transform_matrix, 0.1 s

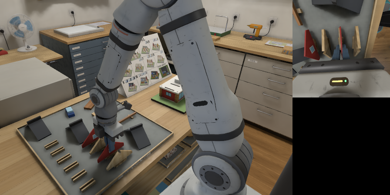R 425 87 49, 0 0 -100, -100 -8 0, 7. Base. Camera -56 345 585, 63 -57 -52, -67 -74 1
matrix: 0.080 -0.997 0.001 0.425 -0.997 -0.080 0.002 0.087 -0.002 -0.001 -1.000 0.049; gripper: 0.007
base: 0.000 0.000 0.000

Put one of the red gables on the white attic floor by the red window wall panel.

matrix: 0.063 -0.998 0.001 0.425 -0.998 -0.063 0.002 0.087 -0.002 -0.001 -1.000 0.066; gripper: 0.000
